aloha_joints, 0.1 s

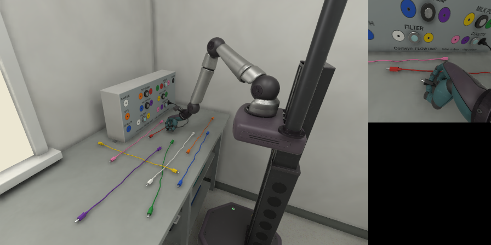R joints 32 67 16 105 -14 -31 21, 572 -80 853, 21 38 -90, 87 -49 0, 2, tips 18 35 106, 19 58 107, 6 45 63, -10 42 56, -22 42 51. Torso joints 817. Base. Camera 73 862 1455, 34 -82 -45, -92 -40 4
[0.550, 1.170, 0.272, 1.828, -0.236, -0.536, 0.374, 0.02, 0.018, 0.035, 0.106, 0.019, 0.058, 0.107, 0.006, 0.045, 0.063, -0.010, 0.042, 0.056, -0.022, 0.042, 0.051, 0.817, 0.000, 0.000, 0.000]

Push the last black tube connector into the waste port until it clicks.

[0.700, 1.020, 0.354, 1.824, -0.329, -0.305, 0.449, 0.00, 0.020, 0.053, 0.095, 0.023, 0.039, 0.095, 0.006, 0.046, 0.061, -0.010, 0.043, 0.054, -0.022, 0.043, 0.050, 0.818, 0.000, 0.000, 0.000]
